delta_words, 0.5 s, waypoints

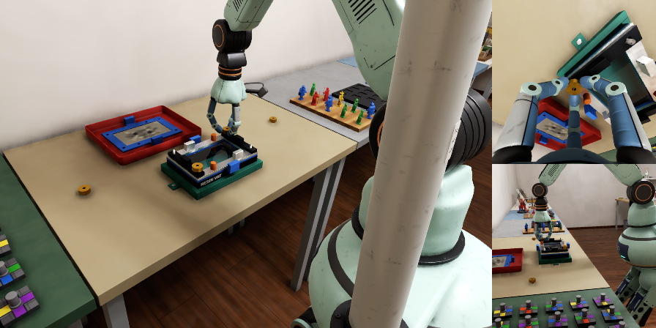R -20 433 828, 0 100 0, -49 0 -87, 20, tips 0 -18 146, 16 9 146, -15 9 146. Base. Camera 509, 4 55 83, 100 -8 0

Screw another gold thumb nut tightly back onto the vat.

R right 1 cw 68 close 14t500510495i487493494m512491493 B499500500
